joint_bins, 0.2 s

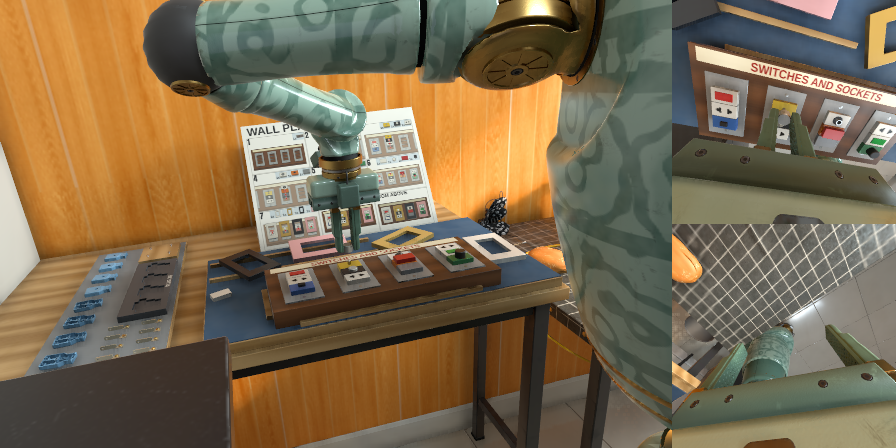R joints 74 47 -81 100 109 -105 85, 465 -242 113, 0 0 -100, 0 -100 0, 110. L joints 58 95 -79 124 100 -80 74, 293 443 101, 1 0 -100, 35 -94 0, 17. Torso joints 401. Base. Camera -437 347 408, 93 14 -34, 12 -99 -8

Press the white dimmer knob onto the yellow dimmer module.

128 128 128 128 128 128 128 255 126 126 126 126 124 132 127 18 128 128 128 128
